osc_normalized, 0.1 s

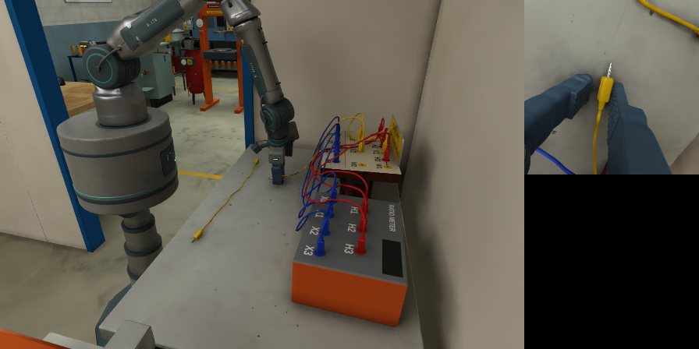R 539 -38 16, 4 29 -95, 16 94 30, 25. Base. Camera 503 -1032 532, -2 89 -46, 100 1 -2

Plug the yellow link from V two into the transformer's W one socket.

[0.000, 0.000, 0.000, 0.000, 0.000, 0.000, 0.41, 0.000, 0.000, 0.000]
